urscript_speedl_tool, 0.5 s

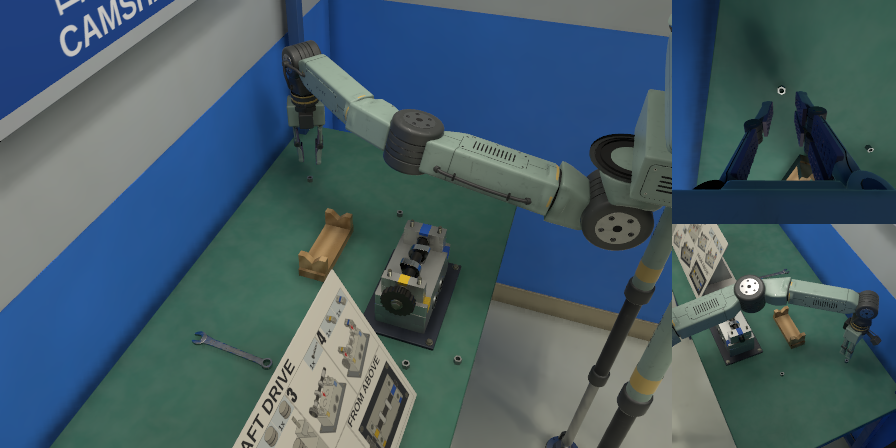R -86 859 1213, 1 100 -1, 100 -1 3, 28. Base. Camera 945, -2 67 74, 100 3 0

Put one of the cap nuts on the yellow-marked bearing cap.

speedl(in_tool([0.007, -0.001, 0.044, 0.00, 0.01, -0.01]), a=5)
rq_move(196)
set_base([0.000, 0.000, 0.000])
